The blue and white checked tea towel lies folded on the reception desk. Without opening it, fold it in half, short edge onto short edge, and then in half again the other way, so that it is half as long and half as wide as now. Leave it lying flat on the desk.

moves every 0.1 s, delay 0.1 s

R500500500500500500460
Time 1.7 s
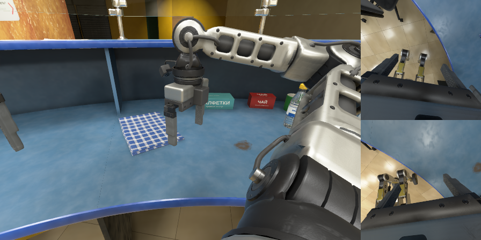C528 R504555341500600500557500582110e575515333 L432537288500600500557500582110e416494219

R499502505500501500460
R496506512501503500460
R492511524502506501500
R487517537502509502500
R484521546503510503460
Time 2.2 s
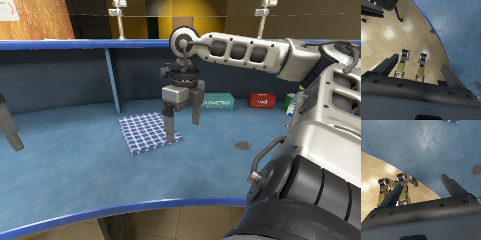C528 R501559349499600501563500578086e573515334 L432537288500600500557500582110e416494219

R484523550504511502488
R483523551504512502500
R482523552504512503500
R483523552504512503500
R483523552504512503500
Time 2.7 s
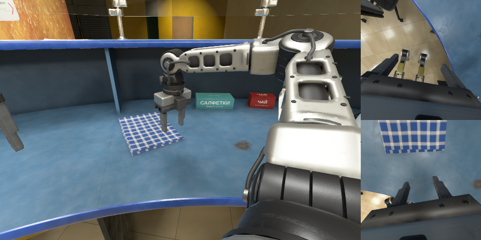C528 R492572377496600508578498562059e560510340 L432537288500600500557500582110e416494219

R483523552504513503500
R483523551504514504500
R486526541504512503500
R490532527504510502500
R494530514503508502500
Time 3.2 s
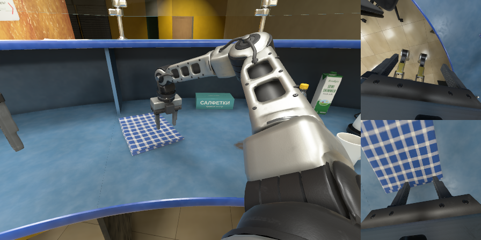C528 R484586402495599515591499542059e539511346 L432537288500600500557500582110e416494219

R498521505502505502500
R500511501501503502500
hold
R499501500
hold
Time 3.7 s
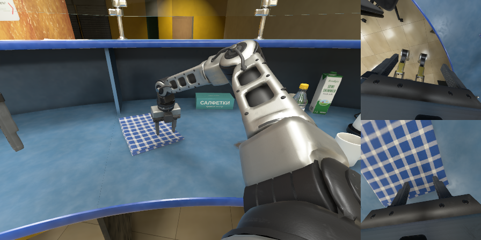C528 R483594404493598517594500535059e535515348 L432537288500600500557500582110e416494219

hold
R500501500
R500503500
R500505500
R500506500
R500506500
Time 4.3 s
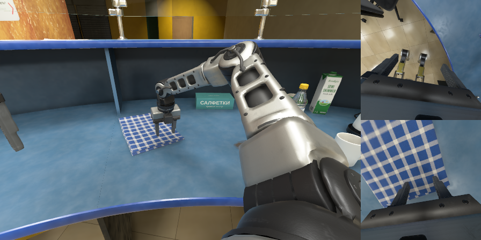C528 R483596404493598517594500535059e535515348 L432537288500600500557500582110e416494219

R500506500
R500505500
R500505500
R501506500
R500506500
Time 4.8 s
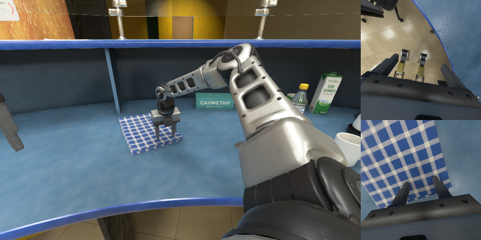C528 R483599404493598517594500535059e534517348 L432537288500600500557500582110e416494219

R500506500
R500505500
R500506500
R500508500
R500500500
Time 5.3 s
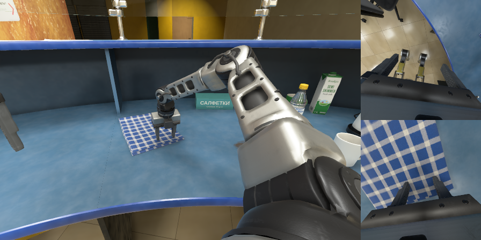C528 R482601405493598518594500535059e533518349 L432537288500600500557500582110e416494219

hold
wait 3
R500501500
hold
R500503500
R502504498
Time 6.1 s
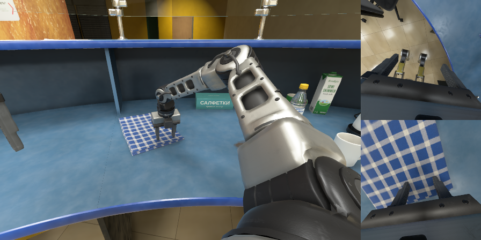C528 R483601404493598517594500535059e533517349 L432537288500600500557500582110e416494219

R506503494500501500500
R512504488500503499500
R520504479500505499500
R527503472499506500500
R530504469499506500500
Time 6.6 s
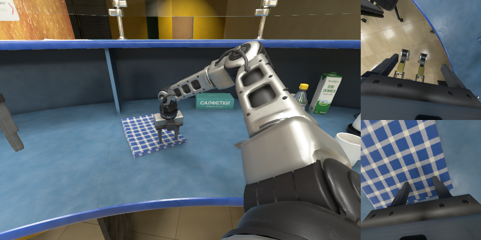C528 R487601399494598519595500532059e540515347 L432537288500600500557500582110e416494219

R530504468499506500500
R530504467499507499500
R530504466499507499500
R530504466499507500500
R530504466499507500500
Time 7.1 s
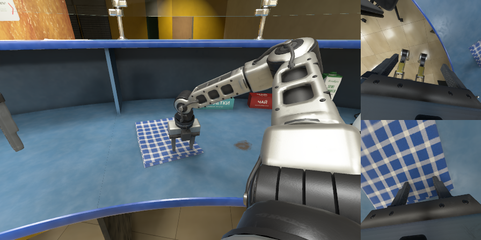C528 R503601383496598519598500521059e561513341 L432537288500600500557500582110e416494219

R531504467499507499500
R531504467498507499500
R531504466498507500500
R530504466499507500500
R530504466499507500500
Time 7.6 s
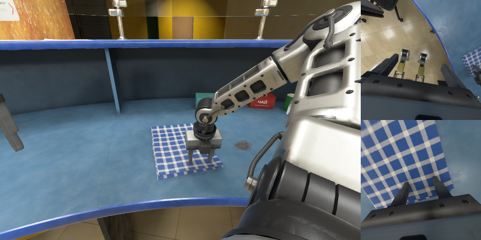C528 R519601365498598520600500508059e568500329 L432537288500600500557500582110e416494219

R530504467499507500500
R529504468499507500500
R525504472499506500500e500485483
R518504480498505500500
R512499487e503494489
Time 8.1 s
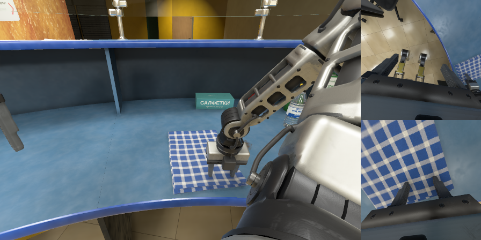C528 R534601349500598520600501497059e570488317 L432537288500600500557500582110e416494219

R506487494e512496481
R501477502500503500500e516498477
R498473512500507500500e510499484
R495478524498514501500
R492489535497524502500
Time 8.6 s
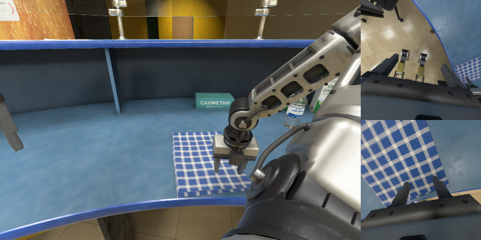C528 R536592348502598519599500489059e575486308 L432537288500600500557500582110e416494219

R490497543496531503500
R490500547496533503500
R489500549496533502500
R489499549497533502500
R489499550497532503500e482523532
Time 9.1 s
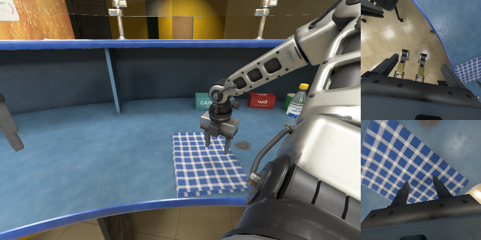C528 R531589371505599509579501438059e570495324 L432537288500600500557500582110e416494219

R488499550497532503500
R489499548497533502500
R491499543498532502500
R492500539498528502500
R493505537499518502500
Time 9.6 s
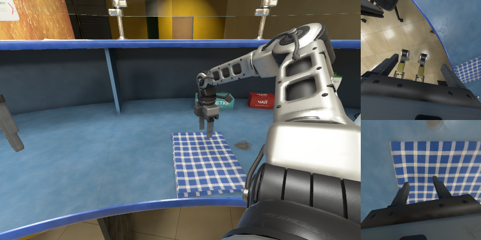C528 R524589397503600498527498404059e558509340 L432537288500600500557500582110e416494219

R494510535500508501500
R496512527501503500500
R497511518
R498507511
hold
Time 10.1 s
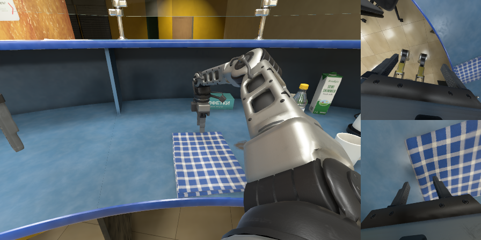C528 R522594413500600496508496400059e541521349 L432537288500600500557500582110e416494219

R500500501501499500500
hold
R500500500
R498503498500499500500
R496506495
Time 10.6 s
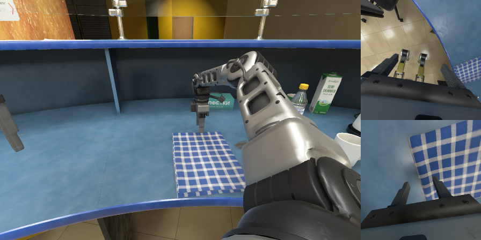C528 R521595414500600497509497400059e541521349 L432537288500600500557500582110e416494219

R496510494500499500500
R497513496
R499512498
R499510500
R500509500
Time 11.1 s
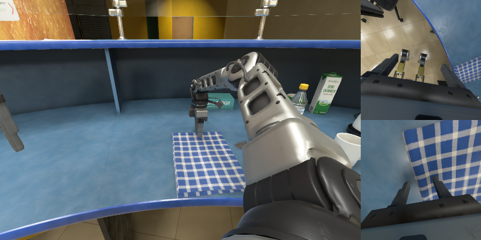C528 R520600412500600497510497401059e541521349 L432537288500600500557500582110e416494219

R500508500
R500507500
R500509500
hold
R501509500
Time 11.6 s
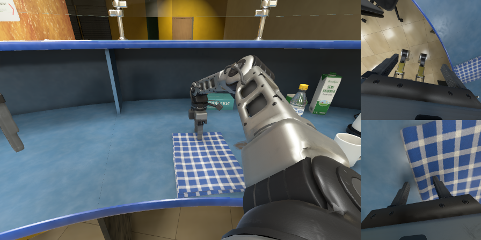C528 R520602412500600497511497401059e540523350 L432537288500600500557500582110e416495219

hold
hold
R501509499500500500460
R501509498500500500460
R501509499501500499460
R502510501500500499490
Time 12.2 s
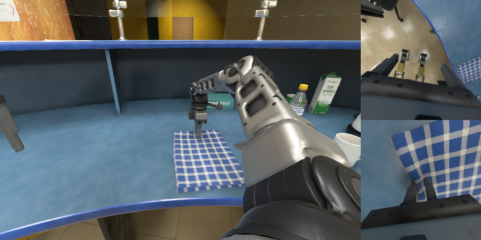C528 R519602411500600496511496401011e540523350 L432537288500600500557500582110e416495219

R502510500499500500495
R502510499499500500494
R502510498499500500494
R502510497498500499500
R502510497497500499500
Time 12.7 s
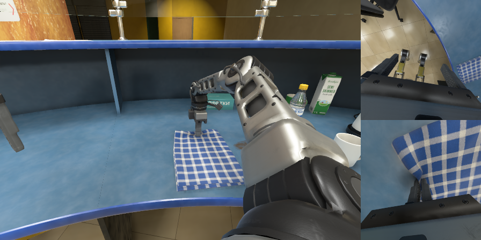C528 R519602411500600495511495401006e540523350 L432537288500600500557500582110e416495219

R502510497496500499500
R502510496496500499500
R502510496497500499500
hold
R502510497498500500500
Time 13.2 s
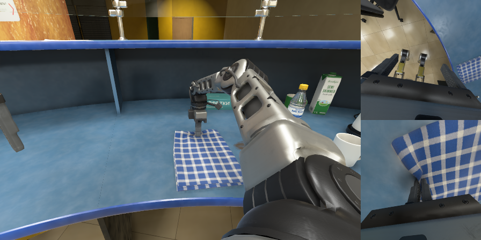C528 R519602411501600491511491401006e538525350 L432537288500600500557500582110e416495219

hold
hold
R503507497501500499500
R503503497504500500500
R504498496509501500490
